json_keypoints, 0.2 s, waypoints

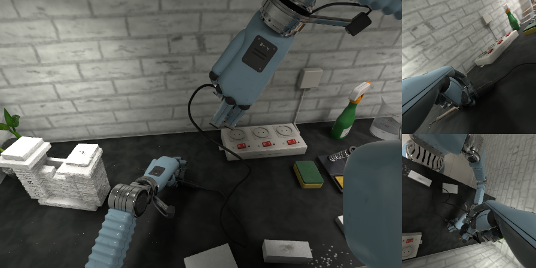R 461 141 398, 79 -8 -61, -45 60 -66, 30, tips 17 66 126, 26 112 128, 7 113 127, -10 65 58, -22 62 51. L 584 271 26, 18 -14 -97, -88 42 -22, 13, tips 16 -72 126, 25 -102 127, 7 -102 127, -10 -65 58, -22 -62 51. Camera 79 249 642, 76 -8 -65, -11 -99 0
{"right": {"points": [365.9, 150.5, 471.4, 471.8, 126.6, 414.5, 449.3, 156.4, 381.8], "thumb": [17.2, 66.3, 126.5], "index": [25.6, 112.2, 128.2], "middle": [6.9, 112.8, 127.3], "ring": [-10.1, 64.9, 57.9], "little": [-21.6, 62.3, 50.8]}, "left": {"points": [562.8, 288.4, 142.9, 569.5, 278.3, 22.4, 598.8, 264.2, 29.8], "thumb": [15.8, -72.2, 126.3], "index": [24.8, -101.8, 126.7], "middle": [6.5, -102.3, 126.9], "ring": [-9.6, -64.7, 57.6], "little": [-21.9, -62.1, 50.8]}}

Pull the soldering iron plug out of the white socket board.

{"right": {"points": [365.8, 149.3, 471.1, 468.5, 131.0, 409.3, 452.8, 151.2, 386.8], "thumb": [18.1, 82.4, 123.2], "index": [24.0, 97.2, 125.3], "middle": [6.5, 99.3, 123.1], "ring": [-10.4, 65.2, 57.9], "little": [-20.9, 62.3, 50.4]}, "left": {"points": [562.7, 288.8, 143.4, 575.3, 276.0, 24.3, 592.9, 267.5, 28.8], "thumb": [17.1, -83.8, 121.8], "index": [23.5, -92.9, 124.0], "middle": [6.3, -94.2, 124.2], "ring": [-9.8, -65.1, 57.6], "little": [-21.4, -62.1, 50.6]}}
